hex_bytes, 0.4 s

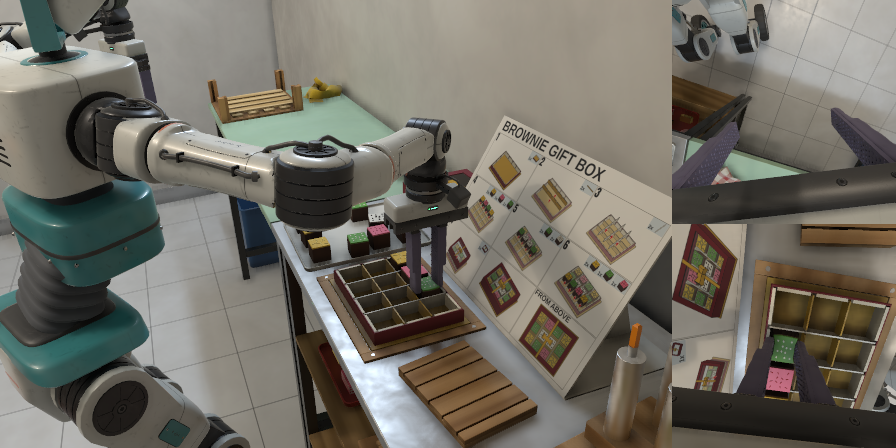R 112 576 860, 0 100 0, -94 0 -33, 29. L -494 383 1351, 0 100 0, -72 0 69, 128. Base. Camera 620, -4 47 88, 100 8 0

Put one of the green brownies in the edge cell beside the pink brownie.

802805801800800800B3C800800800800800800000800800800
